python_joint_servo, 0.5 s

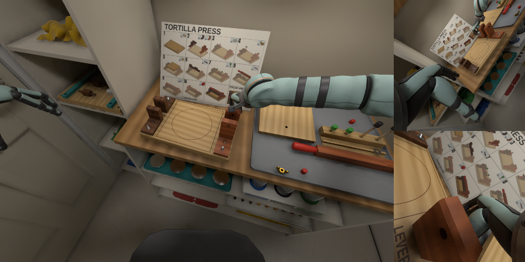R joints 90 56 -91 100 71 -60 85, 578 -136 51, -1 -1 -100, 98 20 -1, 8, tips 15 25 91, 16 53 91, 5 38 53. L joints 69 136 -50 137 144 -53 6, 331 326 263, 0 0 -100, -87 50 0, 81, tips 13 10 103, 18 -89 104, 3 -90 105. Torso joints 231. Base. Camera 145 2 498, 61 1 -80, 1 -100 0
right.servo_j([1.574, 0.974, -1.584, 1.738, 1.241, -1.046, 1.477])
right.gripper.move(0.008)
right.move_thumb(0.015, 0.025, 0.091)
right.move_index(0.016, 0.053, 0.091)
right.move_middle(0.005, 0.038, 0.053)
left.servo_j([1.203, 2.381, -0.868, 2.393, 2.521, -0.933, 0.104])
left.gripper.move(0.081)
left.move_thumb(0.013, 0.010, 0.103)
left.move_index(0.018, -0.089, 0.104)
left.move_middle(0.003, -0.090, 0.105)
torso.move(0.231)
base.move(0.000, 0.000, 0.000)

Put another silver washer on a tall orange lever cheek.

right.servo_j([1.571, 0.970, -1.584, 1.738, 1.235, -1.047, 1.482])
right.gripper.move(0.000)
right.move_thumb(0.016, 0.033, 0.087)
right.move_index(0.016, 0.046, 0.088)
left.servo_j([1.204, 2.381, -0.869, 2.393, 2.522, -0.933, 0.103])
